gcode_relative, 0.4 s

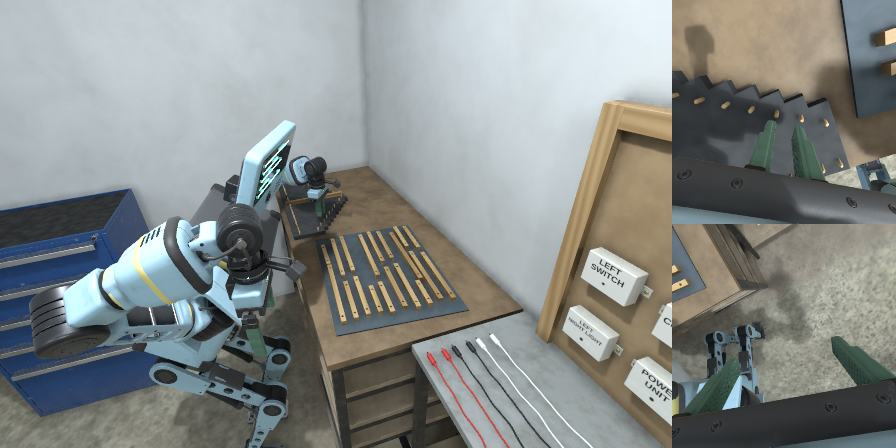R 272 -418 284, 0 0 -100, 0 -100 0, 110. L 358 416 73, 0 1 -100, -41 -91 -1, 21. Base. Camera 429 -890 759, -1 87 -50, 100 -4 -8

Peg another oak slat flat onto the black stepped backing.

T2 G91 G1 X35.3 Y-91.2 Z0.0 A0.1 B0.0 C-14.1 S20.8
